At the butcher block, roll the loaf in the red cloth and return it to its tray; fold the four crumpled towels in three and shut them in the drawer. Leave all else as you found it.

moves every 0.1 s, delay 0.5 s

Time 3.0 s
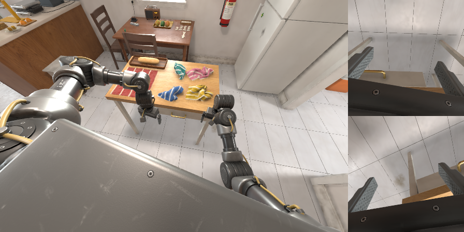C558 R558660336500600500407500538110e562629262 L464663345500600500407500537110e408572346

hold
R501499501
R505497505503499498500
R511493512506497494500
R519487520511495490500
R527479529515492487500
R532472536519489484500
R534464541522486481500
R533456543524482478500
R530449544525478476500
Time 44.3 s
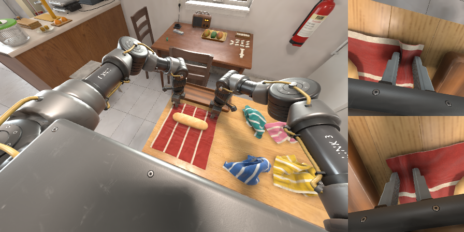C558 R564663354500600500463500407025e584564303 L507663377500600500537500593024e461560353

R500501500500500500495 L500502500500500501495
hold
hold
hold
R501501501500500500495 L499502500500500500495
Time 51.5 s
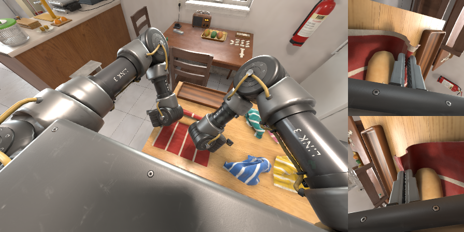C558 R555645329528565570476576439002e556550307 L498645355527568568525426563006e479551348

R495502487489500505500 L494503485489501504500
R494503486488500505500 L494503485488501504500
R494504484488500505500 L494504484488500504500e476502504
R494504483488500505500 L494504484488500505500e477506503
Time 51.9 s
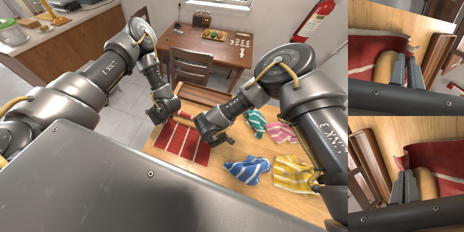C558 R553645326523578558471563428002e570543306 L496645349523578558529437572007e466546352

R494505484489500504500 L494505485489500505500e481508502
R495505486490500504500 L494505486490500504500
R494506487491500504500 L494506487491500503500
R495507487491500503500 L495507488492500503500
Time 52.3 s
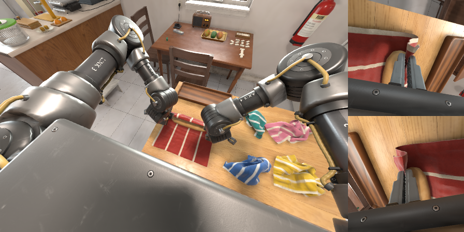C558 R552646321519586548468551420002e579543305 L494646344519586548532448579007e458547354

R495509487491500503500 L495508488492500504500
R496509488492500503500 L496509489492500504500
R497509490492500504500 L496509490492500503500
R497509492492500503500 L497509491492500503500
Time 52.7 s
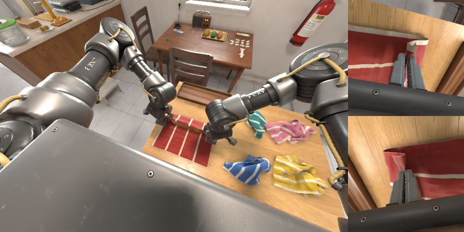C558 R549648315514593535466537414002e584543304 L491648339514593535535463586007e451549355

R497509493493500503500 L497509492493500502500
R498509493494500502500 L497509493494500502500
R498509493495500502500 L497510494495500502500
R498510494494500502500 L498510495494500502500
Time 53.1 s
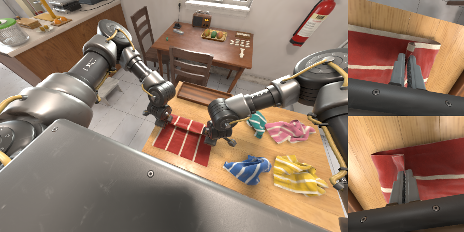C558 R547651311510597524464526410002e588546303 L490651334509596525536474589007e448550355

R498510495494500502500 L498509496495500502500
L499506497496500502500
R500503498
hold
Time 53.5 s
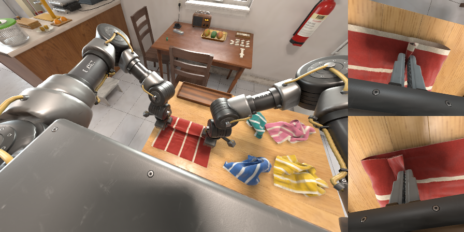C558 R546654308506599515463516408002e591549302 L488654331506599515537483592007e446553355

hold
hold
R501503501499500501500 L500503502
R501505503498500501500 L500506503498500501500
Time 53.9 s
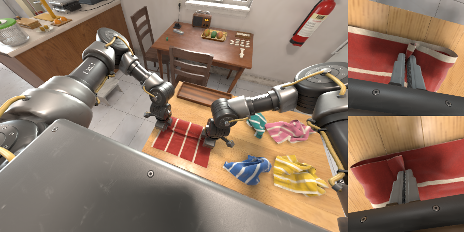C558 R545657306503600508463509407002e592552302 L488658329504600509537490592007e445555355

R502506503497500501500 L500506503
R501505502497500500510 L500505502498500501505
R501503500498500500507
hold
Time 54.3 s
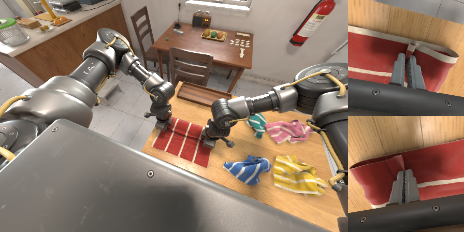C558 R546658306503600509463509408002e592552302 L488658329503600508537491592007e445555355

hold
R500500500 L501500500500500500497
hold
hold
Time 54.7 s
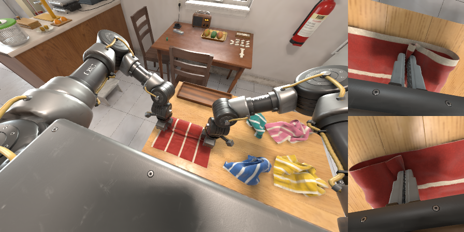C558 R546660307502600505463506407002e593554301 L488660330503600506537494593007e444557355

hold
hold
hold
hold
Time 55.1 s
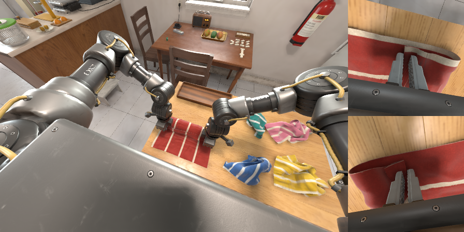C558 R546660307502600505463505407008e594554301 L488660330502600506537494593007e444557355

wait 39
R500500500500500500507 L500500500500500500507
hold
hold
hold
R500500500500500500507 L500500500500500500508
hold
hold
